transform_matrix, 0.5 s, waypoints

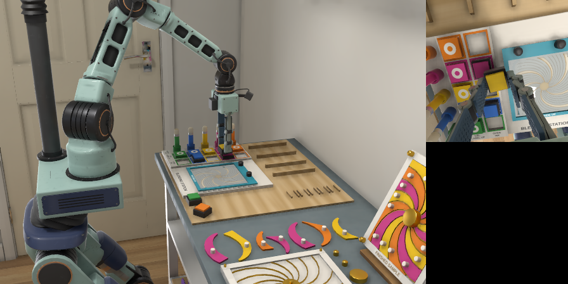R 476 193 90, 1 0 -100, 9 -100 0, 39. Base. Camera -2 -1375 747, 25 90 -37, 96 -27 0
matrix: 0.995 0.095 0.009 0.476 0.095 -0.995 0.001 0.193 0.009 0.000 -1.000 0.090; gripper: 0.039
base: 0.000 0.000 0.000

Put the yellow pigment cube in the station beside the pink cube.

matrix: 1.000 0.001 0.001 0.440 0.001 -1.000 0.002 0.222 0.001 -0.002 -1.000 0.063; gripper: 0.037
